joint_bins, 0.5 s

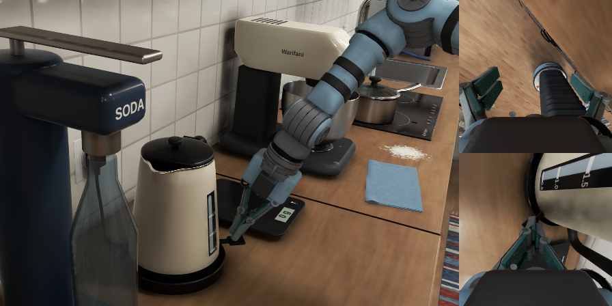R joints -47 115 95 75 -27 -12, 393 -536 65, 34 -22 -92, 68 -62 40, 0. L joints 68 0 46 0 -114 0, 552 211 149, 0 0 -100, 0 -100 0, 120. Torso joints 429. Camera 698 174 531, -33 -86 -39, -94 33 7

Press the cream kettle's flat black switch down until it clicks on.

106 139 120 120 147 147 0 129 127 125 128 129 128 255 128
